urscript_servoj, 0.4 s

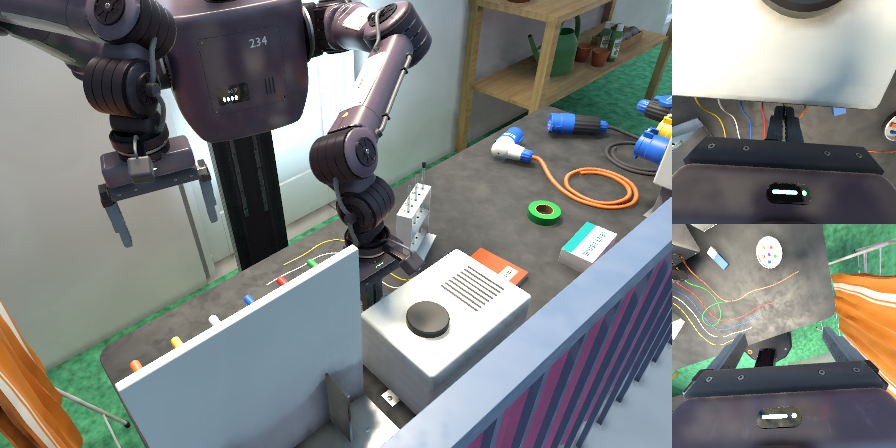R joints 141 32 -128 91 -84 41 137, 508 -222 264, 0 0 -100, 0 -100 0, 110. L joints 104 2 -120 57 -71 25 162, 609 46 62, 4 1 -100, 27 -96 0, 4. Torso joints 663. Base. Camera 1129 -203 705, -73 27 -63, 39 92 -6
servoj([2.4538, 0.5560, -2.2383, 1.5866, -1.4578, 0.7122, 2.3895]) # right
rq_move(0) # right
servoj([1.8120, 0.0331, -2.0974, 0.9964, -1.2359, 0.4329, 2.8238]) # left
rq_move(246) # left
set_torso([0.663])
set_base([0.000, 0.000, 0.0000])

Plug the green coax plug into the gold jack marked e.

servoj([1.8054, 0.0218, -2.1107, 0.9570, -1.2353, 0.4486, 2.7989]) # left
rq_move(254) # left
set_base([0.000, 0.000, 0.0002])
